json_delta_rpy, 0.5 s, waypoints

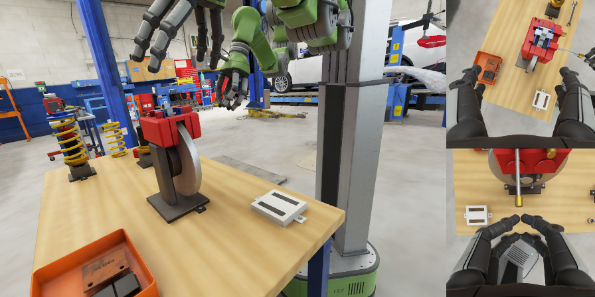R 389 196 254, 34 24 -91, 58 -81 0, 0, tips 18 -8 146, 18 8 147, -18 9 147, -18 -9 147. L 476 438 371, 43 -32 -85, -61 -79 0, 126, tips 18 74 147, 18 -74 146, -18 -74 146, -18 74 146. Base. Camera 430 839 331, -2 -95 -32, -99 6 -11

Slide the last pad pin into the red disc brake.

{"right": {"position": {"x": 20.9, "y": 15.9, "z": 4.1}, "rotation": {"roll": 0.2, "pitch": 0.1, "yaw": 0.1}, "thumb": {"thumb_x": -0.2, "thumb_y": 28.0, "thumb_z": -18.4}, "index": {"index_x": 0.0, "index_y": -40.9, "index_z": -31.2}, "middle": {"middle_x": 0.0, "middle_y": -40.3, "middle_z": -29.4}, "ring": {"ring_x": 0.0, "ring_y": 40.9, "ring_z": -30.0}}, "left": {"position": {"x": -1.2, "y": -1.9, "z": 1.4}, "rotation": {"roll": 0.1, "pitch": -0.1, "yaw": 0.0}, "thumb": {"thumb_x": 0.0, "thumb_y": -0.1, "thumb_z": 0.0}, "index": {"index_x": 0.0, "index_y": 0.3, "index_z": 0.0}, "middle": {"middle_x": 0.0, "middle_y": 0.1, "middle_z": 0.1}, "ring": {"ring_x": 0.0, "ring_y": -0.1, "ring_z": 0.1}}, "base": {"forward": -0.1, "left": -0.1, "turn_left": 0.0}}
